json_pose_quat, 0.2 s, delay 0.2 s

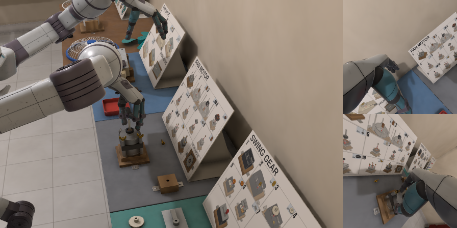R 643 65 121, -9 -19 -98, 76 -64 5, 23, tips 21 30 153, 21 92 155, 9 54 93. L 710 396 321, 0 0 -100, -100 0 0, 119, tips 22 14 152, 30 -130 154, 6 -130 154. Camera 738 -1275 1004, 3 84 -54, 100 -5 -2
{"right": {"position": [0.643, 0.065, 0.121], "rotation": [0.069, 0.902, 0.418, -0.082], "gripper": 0.023, "thumb": [0.021, 0.030, 0.153], "index": [0.021, 0.092, 0.155], "middle": [0.009, 0.054, 0.093]}, "left": {"position": [0.710, 0.396, 0.321], "rotation": [0.000, -0.707, 0.707, 0.001], "gripper": 0.119, "thumb": [0.022, 0.014, 0.152], "index": [0.030, -0.130, 0.154], "middle": [0.006, -0.130, 0.154]}}

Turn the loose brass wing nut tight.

{"right": {"position": [0.644, 0.071, 0.142], "rotation": [0.068, 0.901, 0.421, -0.082], "gripper": 0.013, "thumb": [0.021, 0.031, 0.153], "index": [0.023, 0.072, 0.151]}, "left": {"position": [0.709, 0.399, 0.321], "rotation": [0.000, -0.708, 0.707, 0.000]}}
